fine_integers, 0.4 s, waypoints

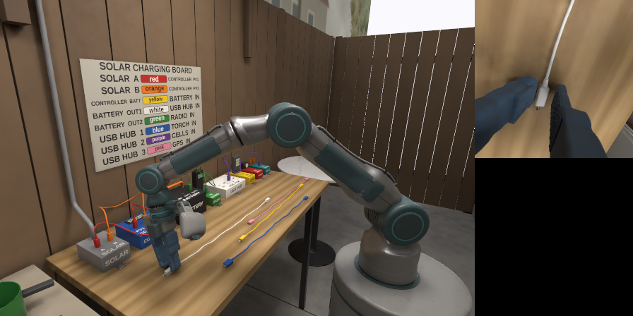R 459 450 25, -25 -1 -97, -95 -17 25, 22. Base. Camera -103 811 513, 65 -71 -27, -74 -67 0
45854,45025,2464,22610,-19088,-2733,2200,0,0,0

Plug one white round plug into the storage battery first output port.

45925,45048,1164,22623,-19092,-2718,2200,-9,7,1
